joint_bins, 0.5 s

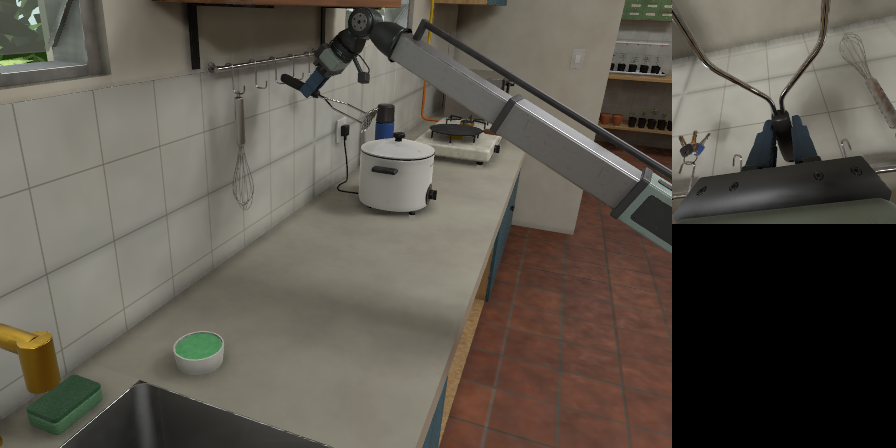R joints 54 115 273 264 7 -74 -10, 705 -860 424, 47 -46 -75, 69 72 0, 24. Camera 1168 438 627, -36 -85 -38, -93 38 3

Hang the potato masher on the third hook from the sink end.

129 121 114 114 135 170 124 0
